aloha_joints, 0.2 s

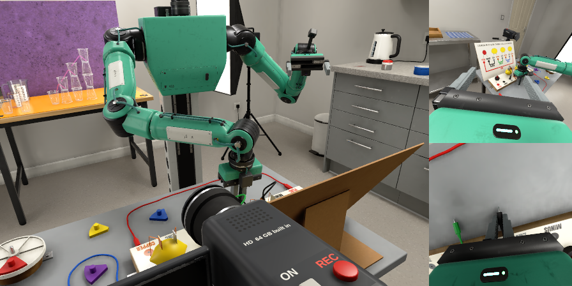R joints 64 7 -72 61 67 -95 48, 650 -3 30, -16 -1 -99, -4 100 0, 11. L joints -14 46 29 142 -110 49 -4, 475 324 338, 85 -49 -18, -50 -86 -2, 110. Torso joints 614. Camera 1319 -284 507, -88 28 -38, 32 95 -3
[-0.236, 0.802, 0.507, 2.483, -1.911, 0.850, -0.068, 1.00, 1.110, 0.115, -1.253, 1.066, 1.164, -1.663, 0.839, 0.10, 0.614]

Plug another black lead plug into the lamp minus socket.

[-0.233, 0.805, 0.509, 2.484, -1.910, 0.852, -0.063, 1.00, 1.135, 0.137, -1.281, 1.179, 1.100, -1.605, 0.908, 0.00, 0.612]
